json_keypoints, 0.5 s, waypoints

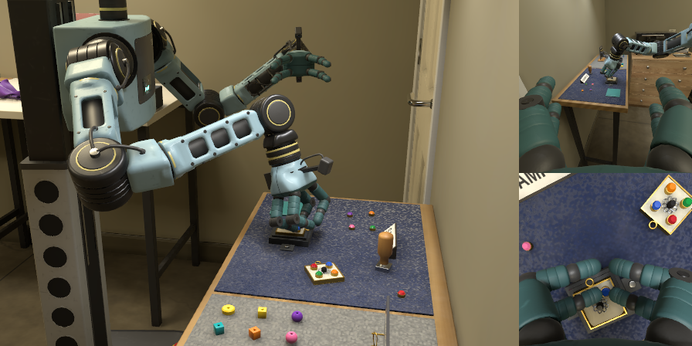R 470 -403 22, 30 -22 -93, -59 -80 0, 6, tips 19 -12 109, 19 11 108, -19 11 109, -19 -11 108. L 482 89 227, -1 -100 -7, -100 2 -4, 112, tips 19 66 131, 19 -66 131, -19 -66 131, -19 66 131. Camera 389 -1342 467, -1 94 -33, 100 1 0
{"right": {"points": [434.0, -376.8, 133.6, 478.0, -392.8, 22.4, 462.3, -414.1, 22.3], "thumb": [18.6, -11.8, 108.6], "index": [18.6, 10.9, 108.5], "middle": [-18.6, 11.3, 108.7], "ring": [-18.6, -11.3, 108.4]}, "left": {"points": [483.4, 208.6, 235.6, 416.0, 90.0, 224.5, 547.6, 87.9, 229.7], "thumb": [18.6, 66.1, 131.0], "index": [18.6, -66.2, 131.0], "middle": [-18.6, -66.2, 131.0], "ring": [-18.6, 66.2, 131.0]}}

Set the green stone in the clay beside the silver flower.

{"right": {"points": [456.6, -366.0, 153.9, 508.4, -378.7, 45.1, 490.1, -406.6, 44.8], "thumb": [18.6, -14.4, 109.0], "index": [18.6, 14.1, 108.9], "middle": [-18.6, 15.5, 108.8], "ring": [-18.6, -15.6, 108.9]}, "left": {"points": [483.1, 208.6, 235.6, 415.7, 89.9, 224.6, 547.3, 87.8, 230.0]}}
